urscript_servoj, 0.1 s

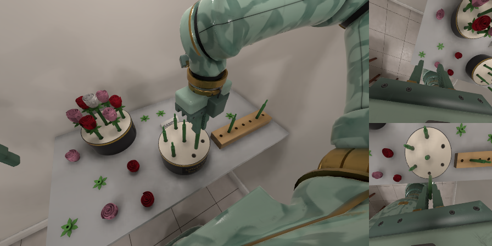R joints 134 49 -105 137 143 -98 103, 336 -176 238, 1 0 -100, 17 -98 0, 11. L joints 126 52 -94 122 -110 116 -141, 410 210 274, 6 1 -100, 13 -99 0, 34. Torso joints 276. Base. Camera 160 -37 507, 57 -31 -76, -48 -88 0
servoj([2.3467, 0.8581, -1.8391, 2.3899, 2.4951, -1.7128, 1.7987]) # right
rq_move(230) # right
servoj([2.1972, 0.9032, -1.6447, 2.1369, -1.9245, 2.0245, -2.4537]) # left
rq_move(175) # left
set_torso([0.276])
set_base([0.000, 0.000, 0.0000])

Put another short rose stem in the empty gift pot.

servoj([2.3259, 0.8505, -1.8394, 2.3933, 2.4638, -1.6905, 1.8012]) # right
rq_move(237) # right
servoj([2.1967, 0.9048, -1.6442, 2.1371, -1.9239, 2.0236, -2.4544]) # left
set_base([0.000, 0.000, -0.0002])
